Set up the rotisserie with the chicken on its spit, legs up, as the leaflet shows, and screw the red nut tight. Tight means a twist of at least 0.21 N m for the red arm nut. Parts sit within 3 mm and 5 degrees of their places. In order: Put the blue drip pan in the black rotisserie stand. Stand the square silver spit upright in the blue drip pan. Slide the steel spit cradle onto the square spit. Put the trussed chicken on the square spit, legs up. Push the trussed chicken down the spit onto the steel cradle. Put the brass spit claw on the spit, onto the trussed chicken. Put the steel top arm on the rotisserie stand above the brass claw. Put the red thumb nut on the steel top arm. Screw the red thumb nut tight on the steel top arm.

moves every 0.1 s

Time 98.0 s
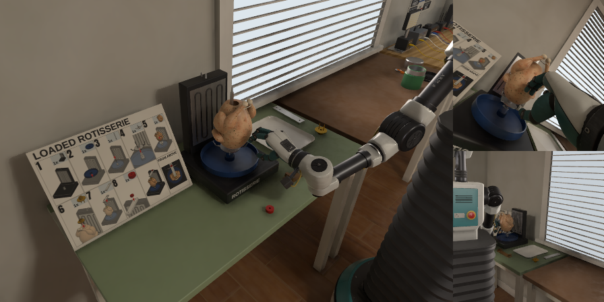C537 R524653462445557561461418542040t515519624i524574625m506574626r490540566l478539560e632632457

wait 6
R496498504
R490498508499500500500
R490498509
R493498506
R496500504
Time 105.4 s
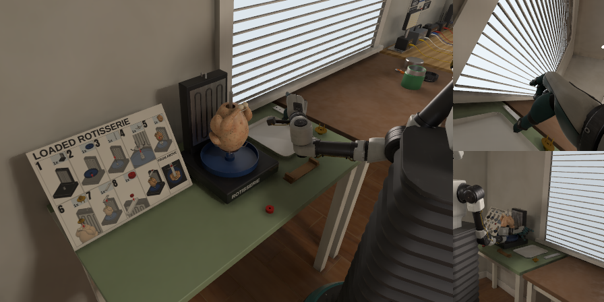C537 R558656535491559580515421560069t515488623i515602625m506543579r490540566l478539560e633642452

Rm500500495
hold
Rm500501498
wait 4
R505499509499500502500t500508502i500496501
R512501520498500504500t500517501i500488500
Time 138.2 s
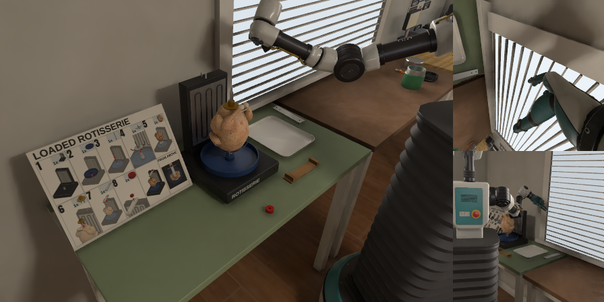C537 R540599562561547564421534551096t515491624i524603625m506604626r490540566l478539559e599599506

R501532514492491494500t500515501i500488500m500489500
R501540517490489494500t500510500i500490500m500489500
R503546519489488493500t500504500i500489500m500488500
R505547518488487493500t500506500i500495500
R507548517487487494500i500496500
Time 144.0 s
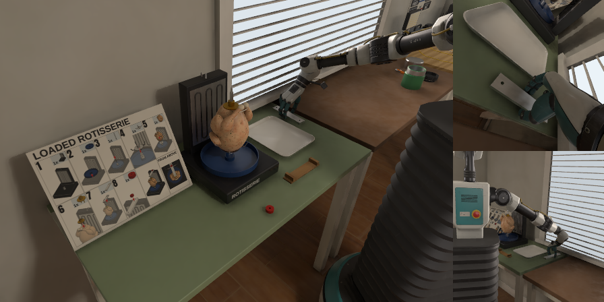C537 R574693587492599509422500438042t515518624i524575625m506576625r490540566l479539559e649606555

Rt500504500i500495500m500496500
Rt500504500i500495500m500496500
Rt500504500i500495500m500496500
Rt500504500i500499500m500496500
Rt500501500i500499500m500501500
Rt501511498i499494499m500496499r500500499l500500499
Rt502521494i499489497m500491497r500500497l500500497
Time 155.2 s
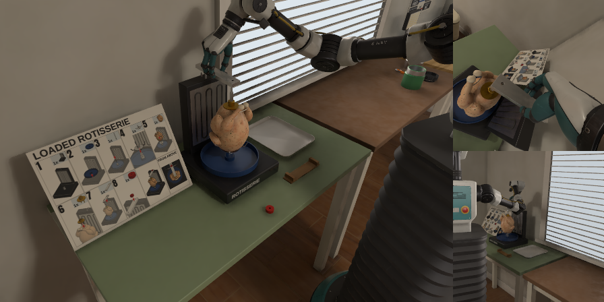C537 R492604498491599514427503432030t515524624i523569626m506569625r490543556l478542551e582592509

R501499499
R501502499
R501504499
R501504500
R501503501499500499500
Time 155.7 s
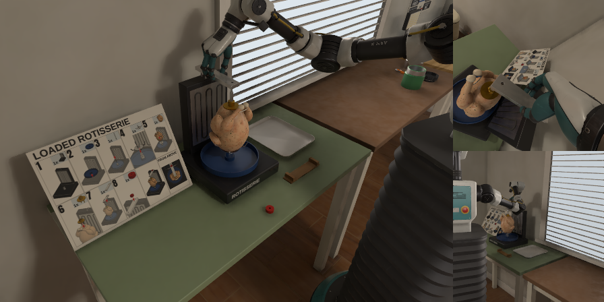C537 R492606498491599514427503432030t515524624i523569626m506569625r490543556l478542551e583593509

R501502501498500498500
R501502500497500497500
R501502500497500497500
R501503500497500498500
R501504500
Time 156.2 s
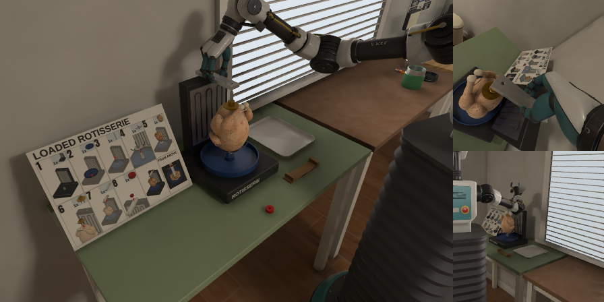C537 R491608498496599509427503432030t515524624i523569626m506569625r490543556l478542551e581593508

R502504500
R502503500
R502501499
hold
R502498499
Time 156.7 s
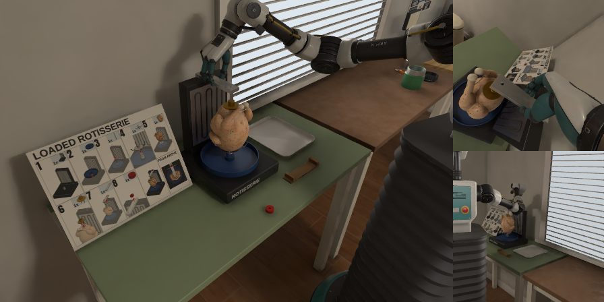C537 R491611498496599509427503432030t515524624i523569626m506569625r490543556l478542551e582593508

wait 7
Rt501516496i500491498m500493498
Rt500501500i500499500m500499500
Rt500498500i500502500m500502500
R502496499t500496500i499504500m500504500
R502487499t500491500i500509500m500509500r500499502l500499501
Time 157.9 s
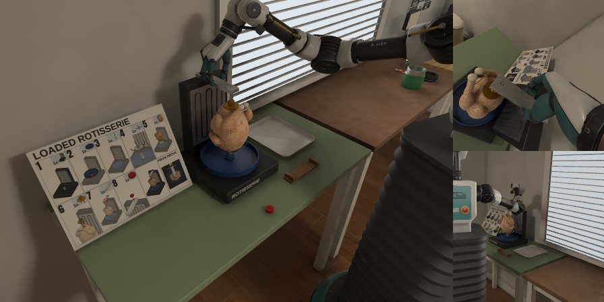C537 R491610498496599509427503432037t515521625i523572626m506573625r490543556l478542551e582593508

R502478496t500498500i500502500m500503500r500498503
R502474485498498502500t500496500i500504500m500503500r500497504l501497503
R502478471497495503500i500501500r500497504l501499505
R504487458496491504500t500499500r500499506
R505497449495489505500l500500503
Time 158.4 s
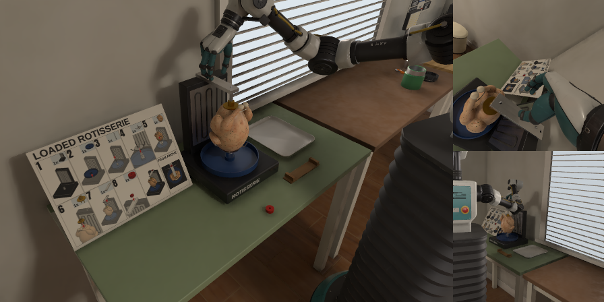C537 R492601486490599504433497425046t515516625i523577626m506577625r490540563l479539557e579593505

R507510448496488505500l500500502
R508521450498488503500r500500502l500500502
R508530454499489502500r500500502
R508536458500490501500
R510540463501491500500
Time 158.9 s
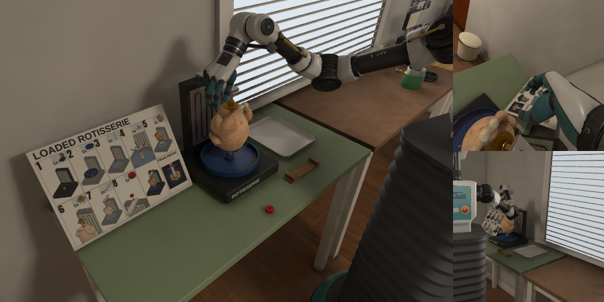C537 R495615462486599500449492414046t515516625i523577626m506577625r490540566l478539559e581604498

R512542466502491500500
R514544468503491499500l501500501
R517544469503491499500
R519543471503492499500
R522543472502492498500
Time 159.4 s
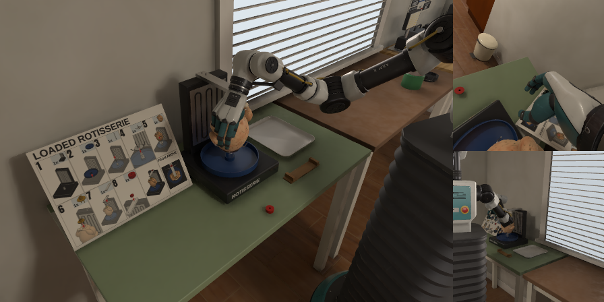C537 R503638447487599502462497407046t515516625i523577626m506577625r490540566l479539560e586618487

R525542473502492497500
R527541474502492497500
R529540477501493497500
R531541479501493496500
R532541484500493496500
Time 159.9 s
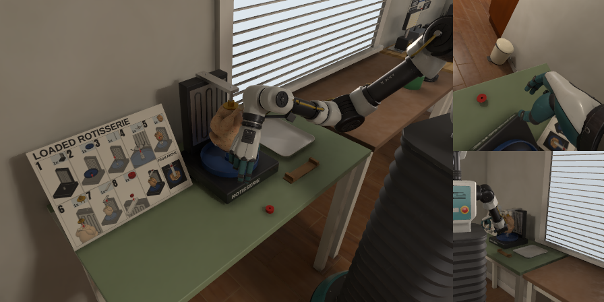C537 R517659435493600503475501403046t515516625i523577626m506577625r490540566l479539560e596630479

R533542488499492496500
R531540495498494496500
R529537499498495496500
R522529502499497497500
R515520503499498498500
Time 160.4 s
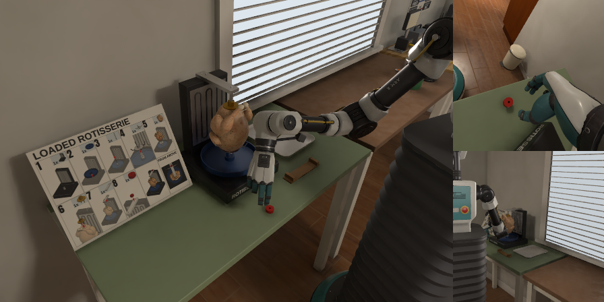C537 R530678434499600500483500401046t515516625i523577626m506577625r490540566l479539560e607637479

R507509502499499499500
hold
hold
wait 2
R500499499
hold
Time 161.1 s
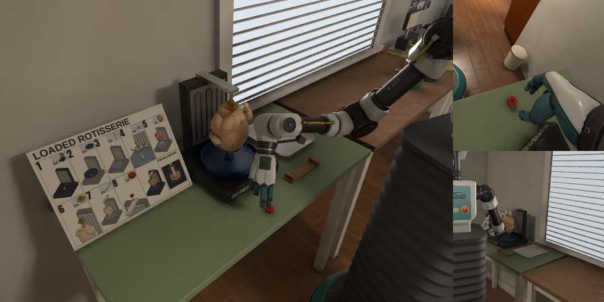C537 R531680434500600500484500401046t515516625i523577626m506577625r490540566l479539560e608637480

R500499499
hold
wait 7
R507507499
R513515499
R514521499501499500500
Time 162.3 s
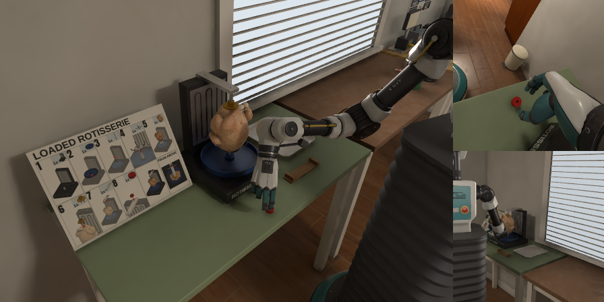C537 R534684434500600500484500401046t515516625i523577626m506577625r490540566l479539560e610638480

R509520499
R504519499
R502517499
R501510499
hold
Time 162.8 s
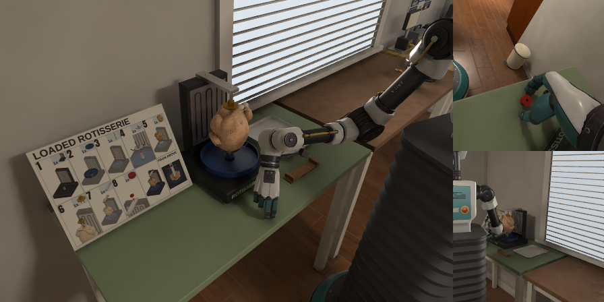C537 R535692434500600500485500401046t515516625i523577626m506577625r490540566l479539560e613639477

hold
Rt500506500i500494500m500495500
hold
Rt500506500i500494500m500495500
Rt500505500i500494500m500495500
Rt500505500i500494500m500495500
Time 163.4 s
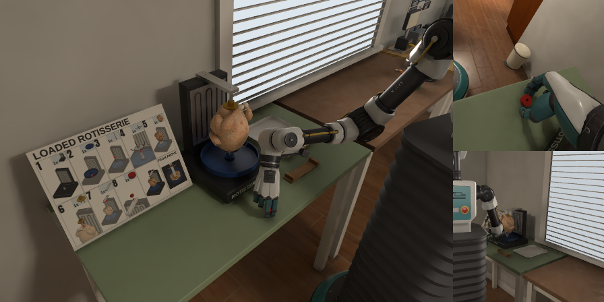C537 R535692434500600500485500401033t515522625i523570626m506571625r490540566l479539560e613639477

Rt500505500i500494500m500495500
Rt500505500i500493500m500495500
Rt500505499i500494499m500495500
Rt500501499i500498499m500495500
Rm500495500
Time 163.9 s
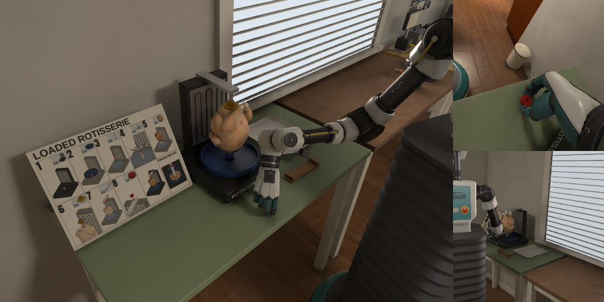C537 R535692434500600500485500401022t515526625i524563626m506564625r490540566l479539560e613639477

Rt501507499i500496499m500499499r500500499
Rt502516496i499492498m500496497r500500497l500500498
Rt502519495i499491498m500495497
Rt501517496r500500497l500500497
Rm500494498r500500497l501500497
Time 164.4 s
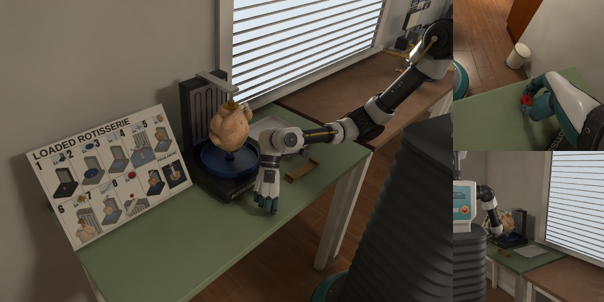C537 R535692434500600500485500401020t515529624i524563626m506564625r490540564l479540558e613639477

Ri498490497r500500497
Rt502516495m500493497r500500497l501501498
Rr500500497l500500498
R500493499t502517495i498489497m500492497l500500498
R500483499r500501497l500500498
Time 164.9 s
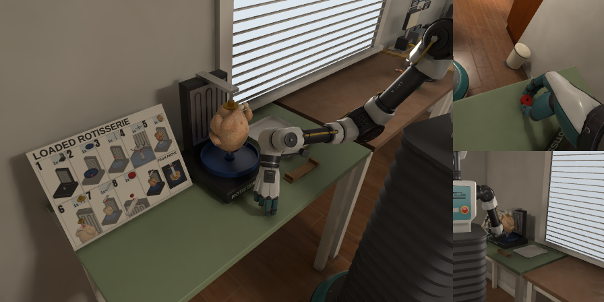C537 R535692434500600500485500401020t514529624i524563626m506564625r490540559l479540554e613639477

R499473499t502518495l500501498
R498468499
R491464498501501500500t503519494r499501499l500501499
R481462497503503500500m499491497l500501499
R471460497504504501500t503520494i499488496r500501499
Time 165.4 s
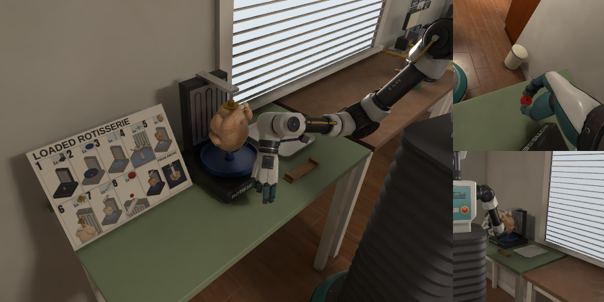C537 R531676434500600502483502401019t515529624i524563626m506564625r490541557l478541552e608637479

R465460500504505501500r500502499
R462461505504506502500i498488496m500491496
R460462510504508503500t503521493
R460464514503509504500
R460465518502509504500
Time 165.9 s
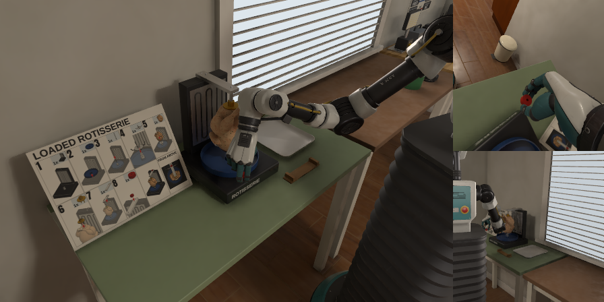C537 R512658437497600509471507404019t515529624i524562626m506563625r490543556l478542551e592629474

R462466522501509504500
R463467525500509504500
R465467529500509505500
R468466530500508504500
R471465532500508504500
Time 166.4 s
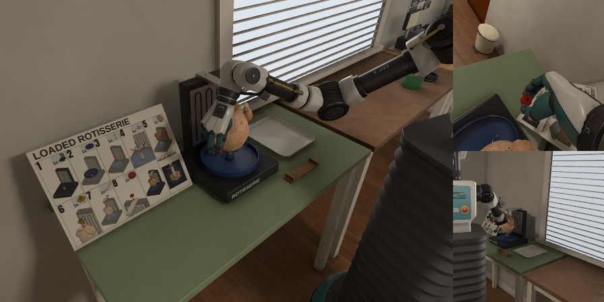C537 R492642451492599510457505410019t515529624i524562626m506563625r490543556l478542551e579616476

R473464533500509503500
R476462535500509502500
R479460535499508501500
R484460537499507501500
R488460538499508500500
